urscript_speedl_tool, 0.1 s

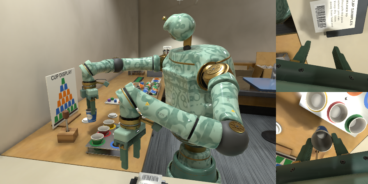R -239 366 937, 0 100 0, 52 0 -86, 48. L -25 386 552, 0 100 0, -53 0 -85, 57. Base. Camera 518, 0 28 96, 100 1 0

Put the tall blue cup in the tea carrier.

speedl(in_tool([0.061, 0.215, 0.000, 0.00, 0.00, 0.00]), a=5) # right
rq_move(148) # right
speedl(in_tool([0.000, 0.000, 0.000, 0.00, 0.00, 0.00]), a=5) # left
rq_move(123) # left
set_base([0.000, 0.000, 0.00])
